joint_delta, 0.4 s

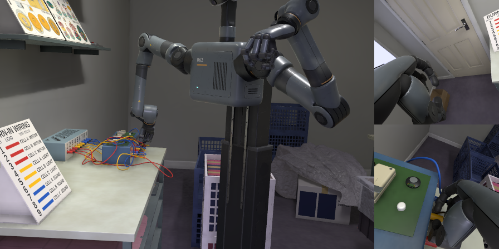R joints 27 112 -111 112 -145 38 21, 36 -605 858, 25 -16 -95, -78 -62 -10, 4, tips 17 31 107, 25 61 108, 6 44 75, -13 40 67. L joints -7 56 56 136 81 -99 13, 393 439 1297, 20 -2 -98, -97 11 -20, 10, tips 18 -28 107, 26 -65 109, 6 -44 75, -13 -40 67. Torso joints 770. Base. Camera 1236 1109 1307, -66 -74 -16, -75 66 4

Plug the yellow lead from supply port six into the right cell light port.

R535568442582439514528507t500496500i500506500m500500500r500500500 L501501502499502498500501t500500499i500499500m500500500r500499500 T499 B500500500
